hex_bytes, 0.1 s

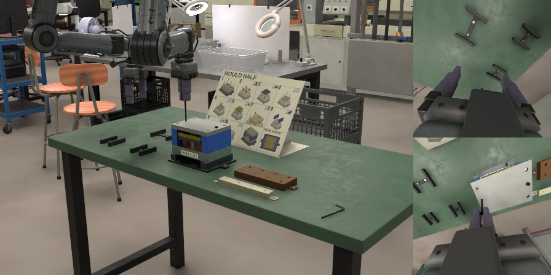R -83 401 1829, 0 100 0, 62 0 -79, 8. L -283 452 2072, 0 100 0, -37 0 -93, 94. Base. Camera 622, -1 29 96, 100 2 0

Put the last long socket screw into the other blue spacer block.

80E7FE84E800800800FF780080080080080080000C800800800
